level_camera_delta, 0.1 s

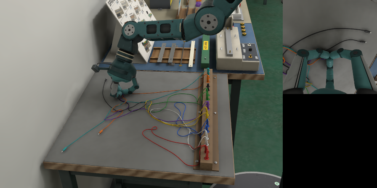R -115 677 1062, -13 97 20, 46 -12 88, 3, tips 0 -10 136, 8 5 136, -9 5 136. Base. Camera 677, -3 54 84, 100 6 0

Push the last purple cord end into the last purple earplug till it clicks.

R500485500500500500497t500505496i493496495m508495494 B500500500
